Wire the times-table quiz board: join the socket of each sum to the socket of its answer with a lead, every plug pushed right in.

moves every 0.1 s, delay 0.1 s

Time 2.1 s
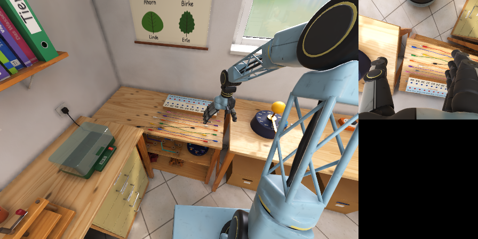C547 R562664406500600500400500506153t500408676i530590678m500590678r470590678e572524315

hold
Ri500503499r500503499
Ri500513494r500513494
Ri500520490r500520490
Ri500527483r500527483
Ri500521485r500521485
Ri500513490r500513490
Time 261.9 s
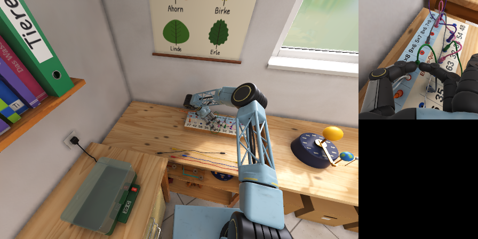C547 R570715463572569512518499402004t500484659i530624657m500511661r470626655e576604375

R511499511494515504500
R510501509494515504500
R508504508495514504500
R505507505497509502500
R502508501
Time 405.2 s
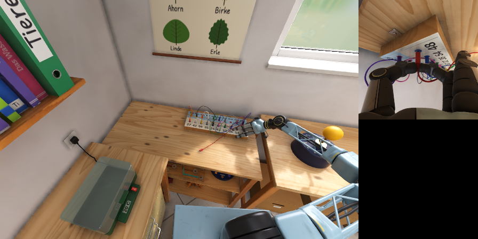C547 R626718437453571552423496436000t500487655i530603673m500508657r470598676e672637290

hold
hold
hold
hold
hold
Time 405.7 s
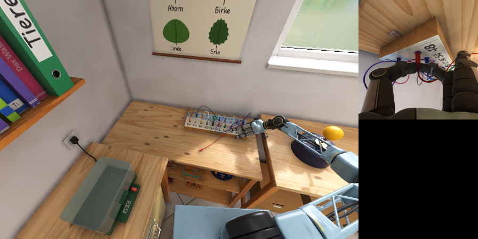C547 R626719436453571552423496436000t500488655i530603673m500508657r470598676e672637290

R500510498t500512495i500506496r500501499
R500505499t500510496m500483490r500504498
R499501500t500502500i500513491m500495497r500513492
R499499501t500494502i500519486m500507501r500520487
R501498500t500492503m500511502r500517488
R506494494t500491503i500509492m500512502r500514489
R512489487501500500500t500495502i500505496m500507502r500509493
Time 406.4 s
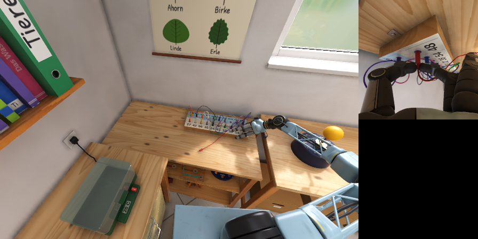C547 R626719436452571552423495436007t500483657i530619662m500513659r470616664e672637290

R517480484505500495500t500498500i500505496m500502500
R520473485510500489500i500505496
R520468488514500483500i500503497m500499500
R518466491517500480500
R514458494515499483500i500502498
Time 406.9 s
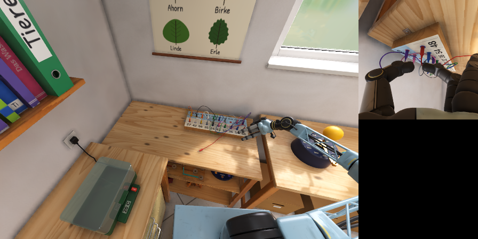C547 R634708430462570561424514437018t500479657i530623658m500519660r470625657e674626277

R508451495511499487500i500504496
R486464490504495492500
R459484485498490496500
R446498482494486497500i500503497
R446499483491482496500
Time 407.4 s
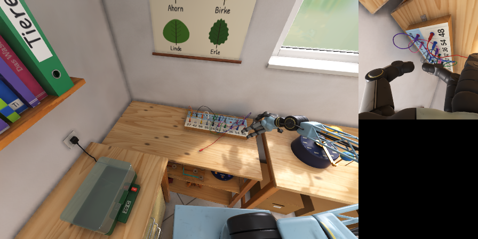C547 R631690425472567568434538435017t500479657i530622660m500519660r470625657e672604271

R447500483490480495500
R448500484489479495500
R449500485489478495500i500503497
R449499485488478495500
R450500485488478496500
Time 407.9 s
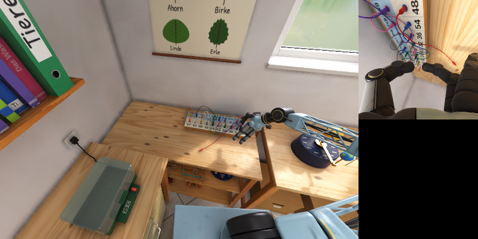C547 R604690416460580544464531412017t500479657i530621661m500519660r470625657e670603280

R449500486488477496500i500503497
R449501485488477496500
R449502486487477497500i500503497
R449504485487477499500i500503497
R449506485487478500500i500503497
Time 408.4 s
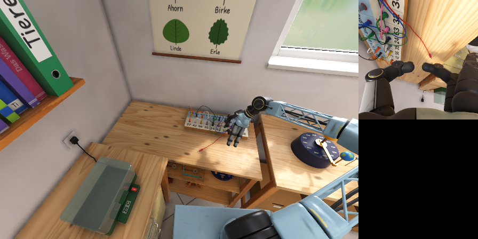C547 R578690407456589510503513401017t500479657i530619662m500519660r470625657e663602302

R449509485488479501500i500507494
R448512485487479503500
R451520486487482506500i500507493
R455528487486485508500i500503497e477544543
R467535489487490510500i500502498e483553532
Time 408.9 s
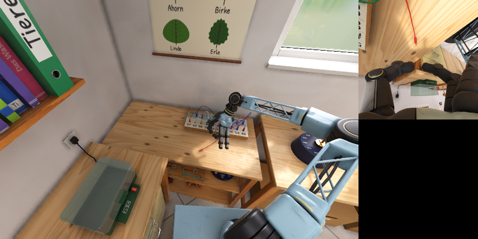C547 R552696399455585474539493408017t500479657i530623658m500519660r470625657e652611327

R479539494488496511500i500503498e490556519
R492534497490501510500i500504496
R498526498493503507500i500502498
R500514500
R500505500500501501500
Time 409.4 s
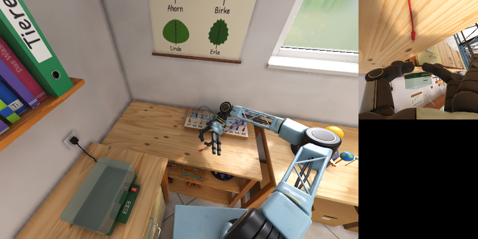C547 R542713395444570455548483414017t500479657i530625657m500519660r470625657e647635336

hold
R500500500500500500500
R500500500
hold
hold
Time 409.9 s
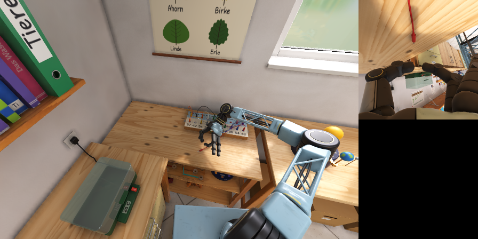C547 R542714395443569455547483414017t500479657i530625657m500519660r470625657e647637336

hold
R500507501
R501516501
R502526501501501500500
R501532501
R500533500501501500500
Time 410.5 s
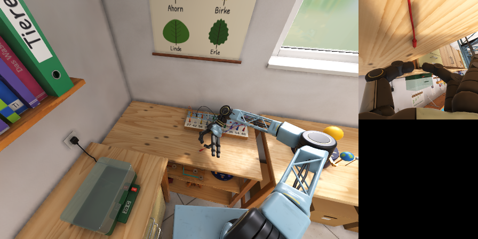C547 R542720396443569456547483413017t500479657i530625657m500519660r470625657e647640336

R498531500
R498523498501500500500
R497516497
R498507499
hold
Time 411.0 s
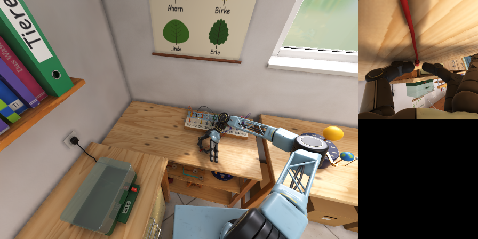C547 R541734395442569457547485413017t500479657i530625657m500519660r470625657e645648337

hold
R500500499t500502501m500496500
R499499499t500504501m500495500
Rm500495500
Rt500504500m500495500
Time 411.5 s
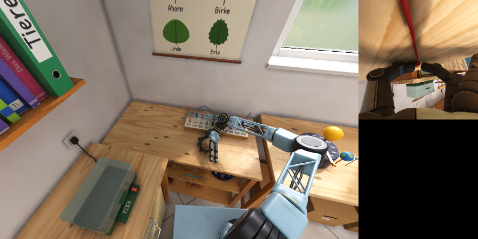C547 R541734395443570457547485413011t500482658i530625657m500515660r470625657e645648337

R500500500t500504500m500495500
Rt500504500m500495500
Rt500501499i500499501m500496498
Rt500506495i500494505m500487492r500496503
Rt500511492i500493506m500480486r500493506
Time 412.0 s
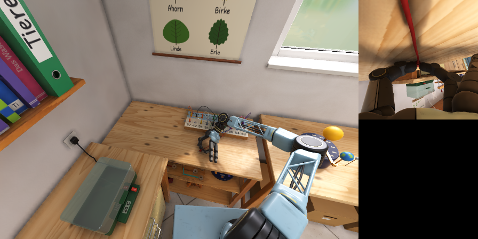C547 R541734395443570457547485413005t500484658i530624657m500512661r470625657e645648337

Rt500513491i500492506m500477484r500493506
Rt500515491i500492506m500476484r500492506
Ri500492506r500492506
Ri500492505r500492506
Ri500492505r500492505
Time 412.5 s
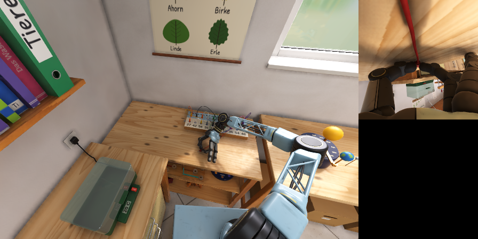C547 R541734395443570457547484413005t500484658i530614665m500512661r470613667e645648337

R500499500i500492505r500492505
R500492500501500500500i500492505r500493504
R500482500501499499500i500492505r500493504
R499472501503496494500i500492505m500476483
R500466502505492489500i500492504r500496502e492458513
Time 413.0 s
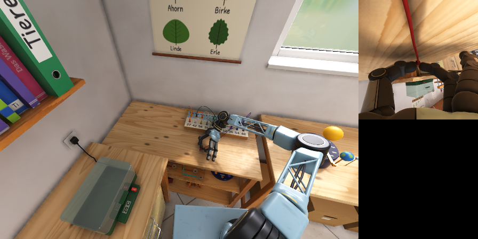C547 R541729395445571457547484413005t500484658i530605671m500512661r470601674e645645337

R502463505508489483500i500492504r500497501e486452517
R506463507509489479500e480444518
R512463513509491477500i500496502r500497501e474436519
R517468516509493476500e471438516
R523470521509496476500e471441512
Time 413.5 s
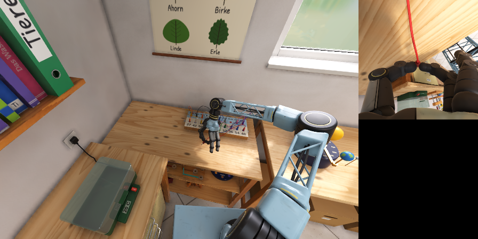C547 R546711399479590462555478419005t500484658i530596676m500512661r470596676e638618345

R527475524510498476500e471449510
R530481528510501476500e472458509
R533487530510503477500
R535491532510505479500
R536494532509506479500
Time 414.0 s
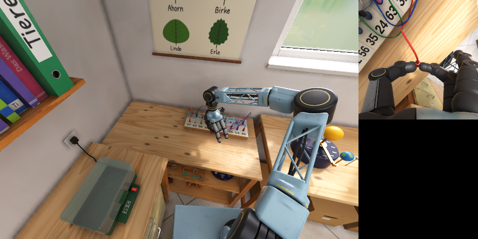C547 R561701413518596477544471415005t500484658i530595676m500512661r470596676e624594350

R537498533509506480500
R538500534510507480500
R539502534510507481500e480499512
R538503534510507482500e480505514
R538506535510508483500e481510515
